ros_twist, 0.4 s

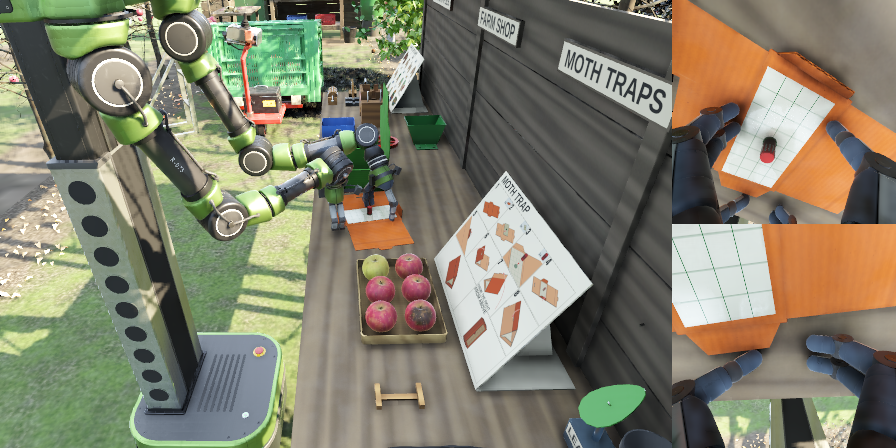R 460 134 4, 2 -10 -99, 19 -98 10, 43, tips 0 -30 129, 12 30 131, -12 30 131. L 602 209 17, 1 1 -100, 59 -81 -1, 95, tips 0 56 145, 12 -56 146, -12 -56 146. Base. Camera 509 -1011 732, -4 85 -53, 100 2 -3

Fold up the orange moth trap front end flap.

right_twist: {linear: {x: 0.011, y: 0.001, z: 0.011}, angular: {x: 0.00, y: 0.00, z: 0.00}}
right_gripper: {position: 0.044}
right_thumb: {thumb_x: 0.000, thumb_y: 0.000, thumb_z: 0.000}
right_index: {index_x: 0.000, index_y: 0.000, index_z: 0.000}
right_middle: {middle_x: 0.000, middle_y: 0.000, middle_z: 0.000}
left_twist: {linear: {x: 0.000, y: -0.001, z: -0.001}, angular: {x: -0.01, y: -0.01, z: 0.00}}
left_gripper: {position: 0.095}
left_thumb: {thumb_x: 0.000, thumb_y: -0.001, thumb_z: 0.002}
left_index: {index_x: 0.000, index_y: 0.000, index_z: 0.000}
left_middle: {middle_x: 0.000, middle_y: 0.000, middle_z: 0.000}
cmd_vel: {linear: {x: 0.000, y: 0.000}, angular: {z: 0.000}}
